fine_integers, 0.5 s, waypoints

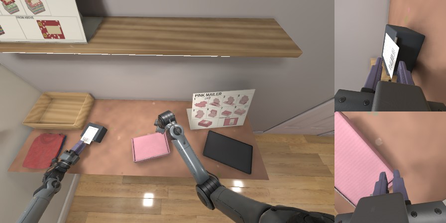R 512 -46 145, 18 18 -97, 84 -54 6, 14. L 568 472 88, 83 -49 -26, -21 14 -97, 31. Base. Camera 224 -18 878, 47 -13 -87, -27 -96 0
51195,-4616,14484,-26664,-14787,-3846,1388,56789,47222,8830,-10262,18307,-13982,3146,0,0,0

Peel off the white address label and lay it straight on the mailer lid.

51186,-4614,14497,-26664,-14787,-3846,1388,58032,46475,8660,-10285,18315,-13949,46,-2,1,-1
